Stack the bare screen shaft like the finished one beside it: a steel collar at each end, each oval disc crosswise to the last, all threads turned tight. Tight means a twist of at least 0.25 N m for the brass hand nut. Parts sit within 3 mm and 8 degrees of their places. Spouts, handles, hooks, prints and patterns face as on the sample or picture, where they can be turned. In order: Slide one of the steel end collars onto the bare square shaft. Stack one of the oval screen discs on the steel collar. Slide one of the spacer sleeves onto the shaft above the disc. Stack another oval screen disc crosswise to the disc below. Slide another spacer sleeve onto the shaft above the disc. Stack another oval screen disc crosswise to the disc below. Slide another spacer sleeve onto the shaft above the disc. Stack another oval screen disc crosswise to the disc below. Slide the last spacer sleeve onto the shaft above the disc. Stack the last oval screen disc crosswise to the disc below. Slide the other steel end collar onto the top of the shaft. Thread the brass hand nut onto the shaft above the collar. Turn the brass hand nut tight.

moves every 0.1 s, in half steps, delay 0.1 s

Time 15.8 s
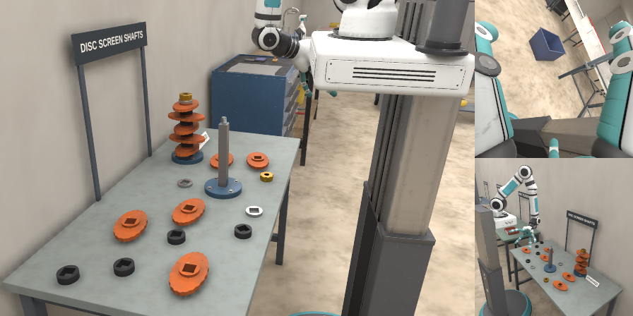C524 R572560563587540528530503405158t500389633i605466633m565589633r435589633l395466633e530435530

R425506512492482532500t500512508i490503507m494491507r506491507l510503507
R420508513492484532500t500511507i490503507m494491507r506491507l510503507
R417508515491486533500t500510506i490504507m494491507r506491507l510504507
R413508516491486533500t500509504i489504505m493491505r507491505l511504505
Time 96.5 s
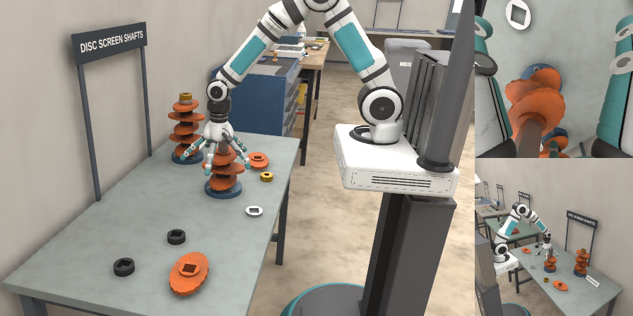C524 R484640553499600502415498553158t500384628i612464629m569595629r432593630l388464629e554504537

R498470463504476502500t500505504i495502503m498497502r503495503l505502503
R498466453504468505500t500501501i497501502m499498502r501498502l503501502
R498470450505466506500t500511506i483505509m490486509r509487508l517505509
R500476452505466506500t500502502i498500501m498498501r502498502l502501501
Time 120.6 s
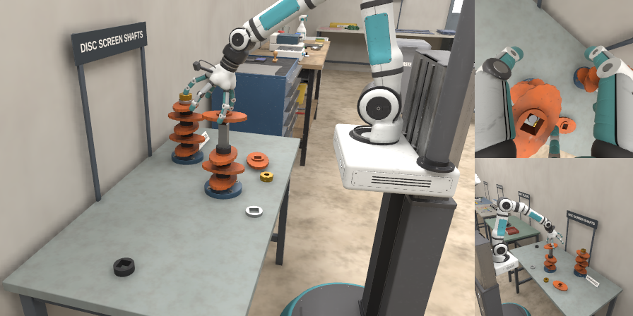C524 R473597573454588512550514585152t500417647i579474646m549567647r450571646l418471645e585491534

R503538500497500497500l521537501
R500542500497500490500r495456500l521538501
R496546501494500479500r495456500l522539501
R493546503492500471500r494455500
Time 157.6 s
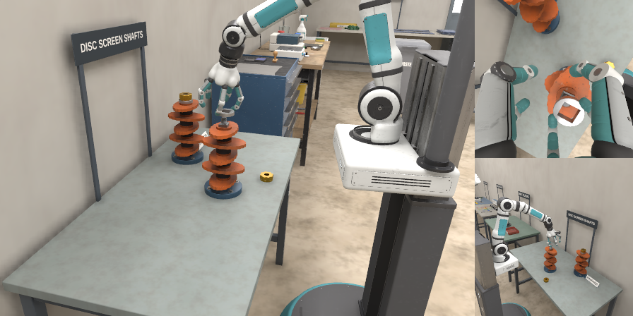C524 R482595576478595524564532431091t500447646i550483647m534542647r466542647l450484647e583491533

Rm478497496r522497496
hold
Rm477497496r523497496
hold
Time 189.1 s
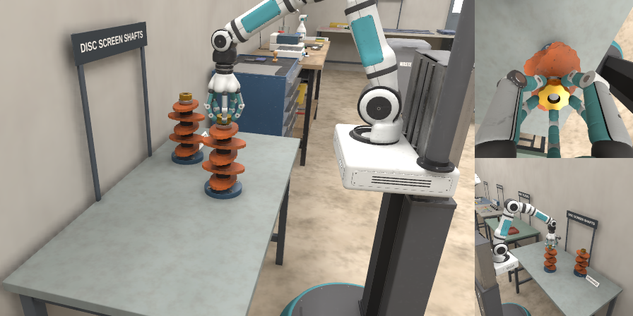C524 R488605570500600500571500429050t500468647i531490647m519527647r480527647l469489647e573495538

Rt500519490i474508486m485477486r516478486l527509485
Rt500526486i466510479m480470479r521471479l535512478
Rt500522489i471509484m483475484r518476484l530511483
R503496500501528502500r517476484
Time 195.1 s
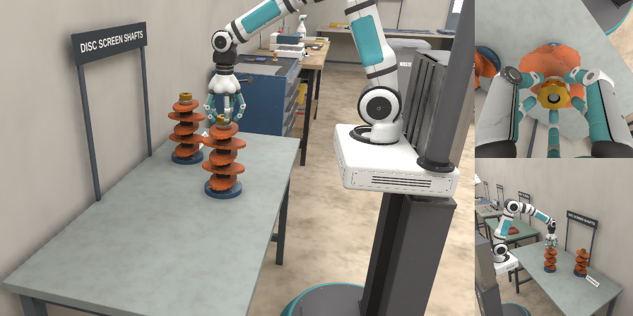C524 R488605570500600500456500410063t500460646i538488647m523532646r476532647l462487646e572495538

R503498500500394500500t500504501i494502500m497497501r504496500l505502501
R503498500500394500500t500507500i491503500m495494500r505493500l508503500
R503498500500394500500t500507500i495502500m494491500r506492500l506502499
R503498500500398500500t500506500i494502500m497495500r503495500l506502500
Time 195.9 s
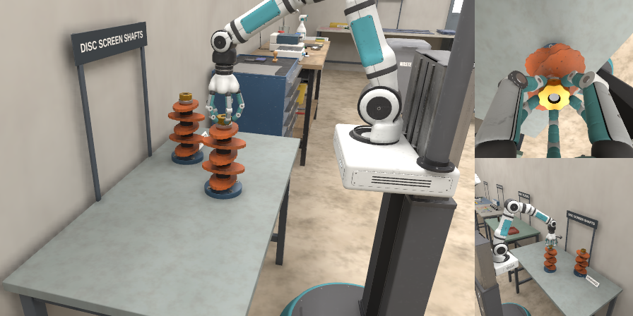C524 R488605570500600500581500442048t500468647i531491647m519527647r481526647l470491647e572495538

R503498500501504502500t500526486i464511477m477469477r523469476l535510477
R503496500501536502500t500527484i463512475m476468475r524468473l536511475
R503496500500578500500t500528484i462512474m475468474r525467472l538510474
R503496500500600500500i462513474
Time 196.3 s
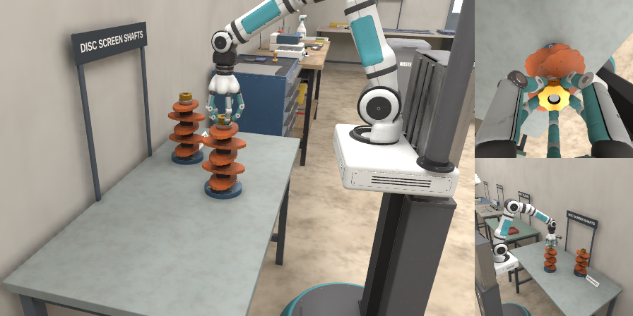C524 R488605570500600500575500434045t500470646i529491646m519525646r482525646l471492646e572495538

R503496500500606500500
R503496500500606500500
R503496500500606500500
R503496500500606500500
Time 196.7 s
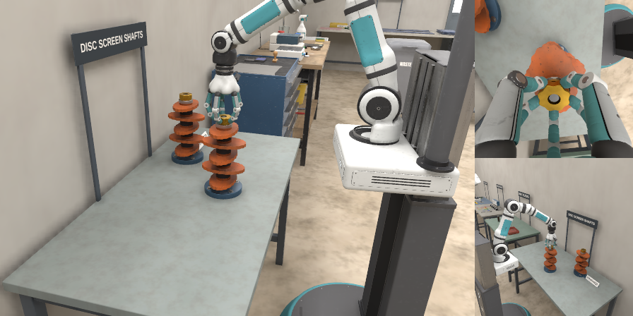C524 R488606570500600500508500400045t500470646i529491646m519525646r482525646l471492646e572495538

R502496499500608500500
R502496499500608500500
R502496499498606501500
R501496502498606501500
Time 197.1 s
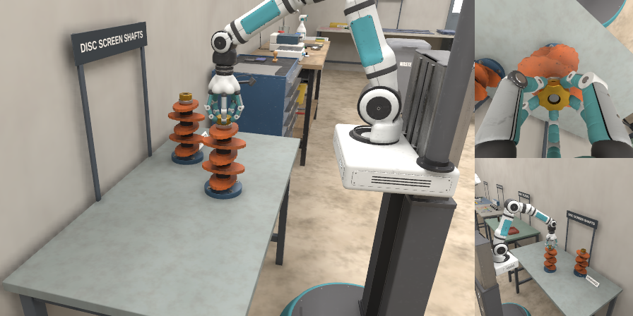C524 R488606570500600500434500424045t500470646i529491646m519525646r482524646l471492646e572495538

R501494502500606500500m474469473r526468472l538510473
R500494500500606500500
R500494500500608500500
R500494500500608500500
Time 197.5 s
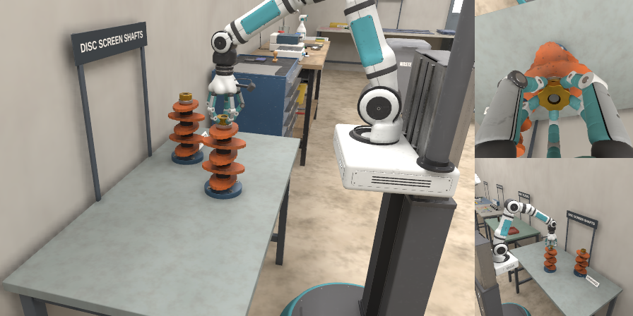C524 R488606570500600500401500483045t500470646i529491646m519525646r482525646l471492646e572495538

R501494502501606502500
R501494502501606502500
R501494502498606501500i462514474m473469473l539509473
R501494502498608501500
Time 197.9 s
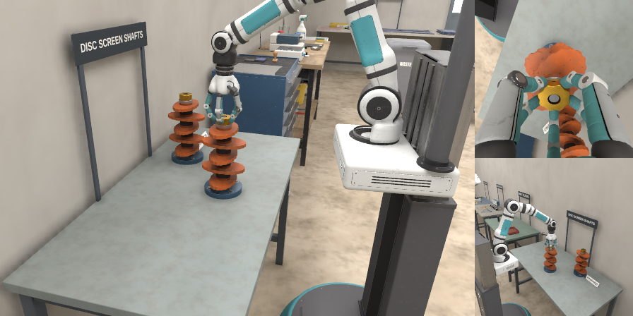C524 R488606570500600500419500558045t500470646i529491646m519525646r482525646l471492646e572495538

R501494502500608500500
R501494502500606500500
R501494502501584502500i464519474m469472473r521465473l540503473
R503498500500496500500i467524475m466474474r516462474l541496474
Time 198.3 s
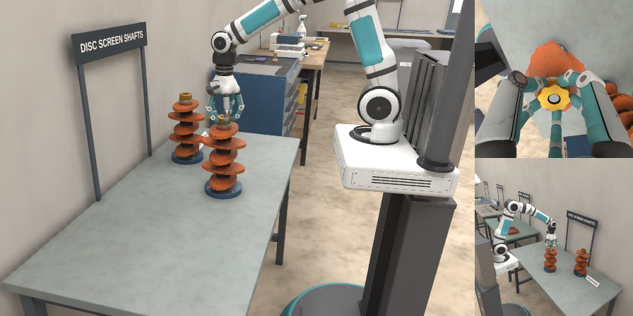C524 R488606570500600500493500600045t500470646i526484646m523522646r488528646l470498646e572495538

Ri468528475m464476474r512461474l541491475
Ri467527474l542493473
Ri468525475m470474475r518463473l543497473
hold
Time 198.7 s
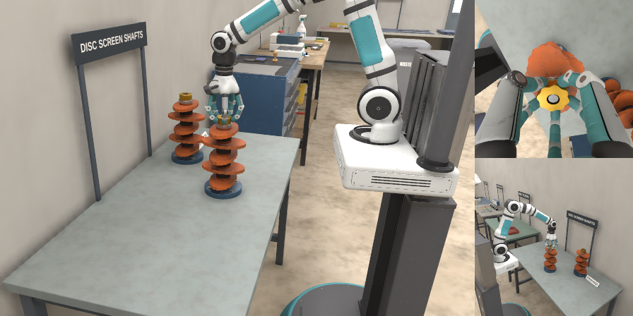C524 R488606570500600500490500600044t500470646i526486646m517524645r485526646l469495646e572495538

Rt500526485i468522476m477473478r520468476l542500473
R506496501t500512495i485509493m487488493r508483492l519502492
R506494501t500499500i499500500m500499500r500499500l500500501
R506490501i501500500m500501500r499500500l500499500
R506488501l500499500
R504482499t500500499i500501499m499500499r500500499l500499499
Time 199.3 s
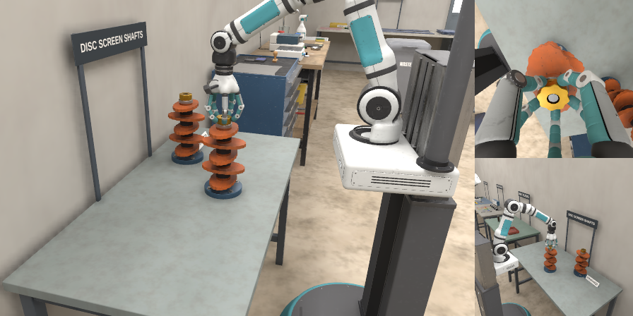C524 R488605570500600500490500600048t500468646i528485647m519526646r484528647l467495647e572495538

R503474500t500499499i500501499m500500499r499501499l499499499
R503452500t500494500i505500499m503503499r496505500l495497500
R506430501t500490501i511500500m506507500r493507500l492495500
R521426494503500507500t500488501i514499501m508510501r491508501l490494501
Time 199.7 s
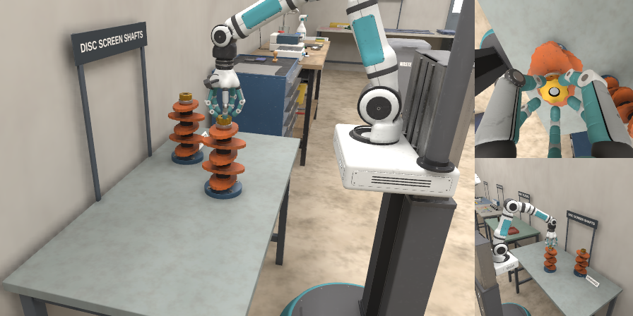C524 R488601570501600500491500600049t500467645i529486646m518527646r483528646l467494646e575494537

R538434487505500516500t500490501i513499501m507509501r492508500l491494500
R558450479508500522500
R568466476510500525500t500497500r497503500
R559482478509500524500i502500500m502502500
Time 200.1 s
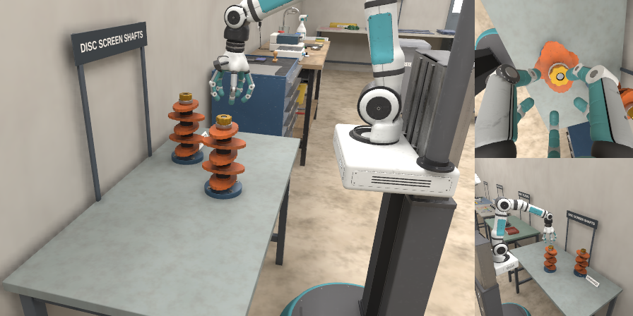C524 R495586567490599504491496600076t500453647i544485647m527537647r473538647l456487647e591490531

R543492483505500516500m501501500l499499500
R522498492503500507500
R507498499
hold
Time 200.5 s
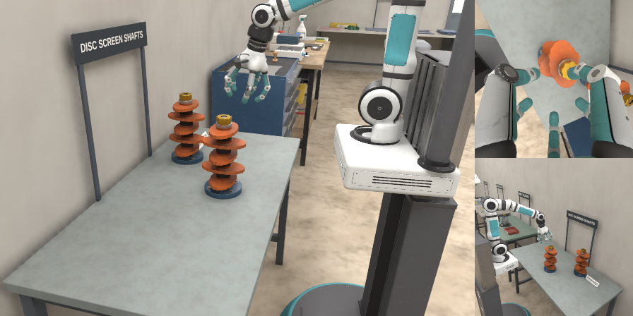C524 R504583563477597509492489599079t500452647i545485647m528538647r472539647l455486646e608489525

hold
R501500502
hold
hold
R503500503
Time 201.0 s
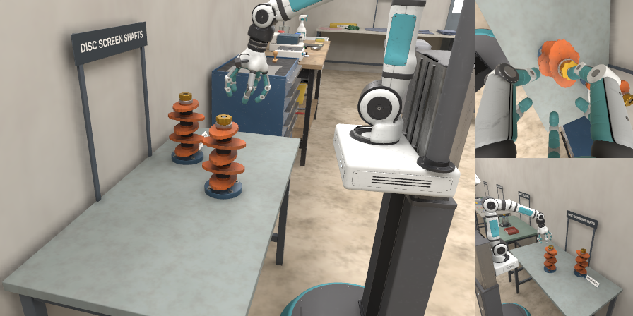C524 R504583563477597509492489599079t500452647i546485647m528538647r472539647l454485646e608489525

hold
hold
hold
hold
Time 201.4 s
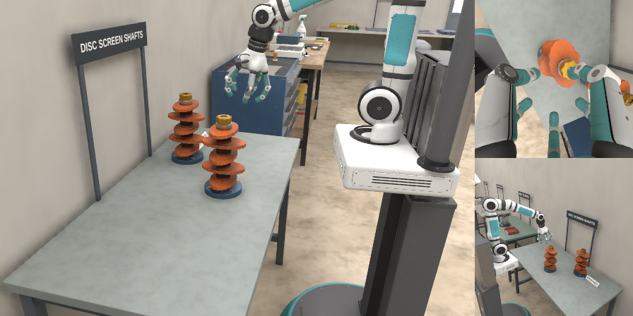C524 R504583564477597509492489599079t500452647i546485647m528538647r472539647l454485646e608489525

hold
hold
hold
hold
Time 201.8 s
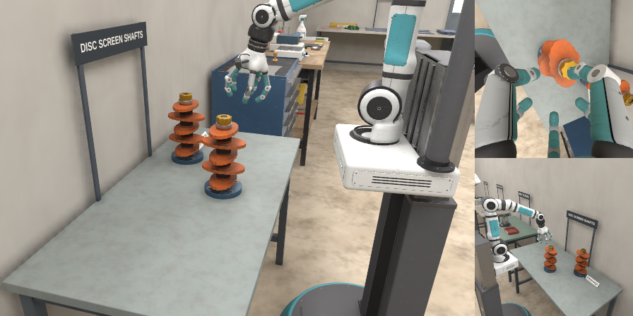C524 R504583564477597509492489599079t500452647i546485647m528538647r472539647l454485646e608489525

hold
hold
hold
hold
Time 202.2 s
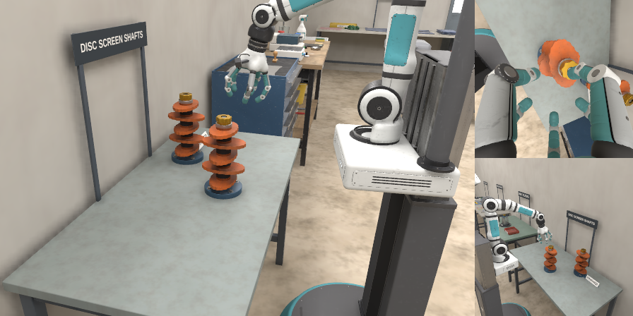C524 R504583564477597509492489599079t500452647i546485647m528538647r472539647l454485646e608489525

done
